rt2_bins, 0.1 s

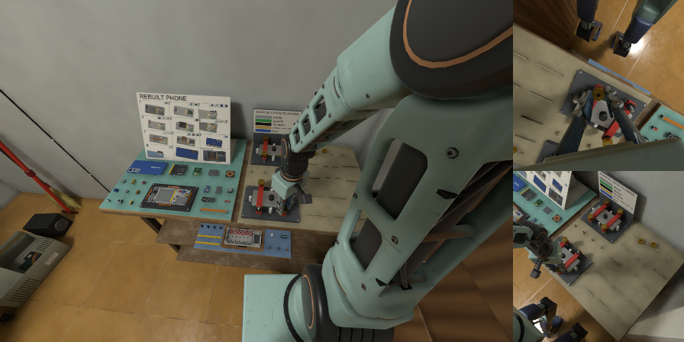R 323 37 73, 0 0 -100, -61 79 0, 25. Base. Head 0 49. Camera -2 135 639, 66 0 -75, 0 -100 0

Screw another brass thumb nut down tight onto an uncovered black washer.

0 128 128 128 128 128 83 217 128 128 128 128 128
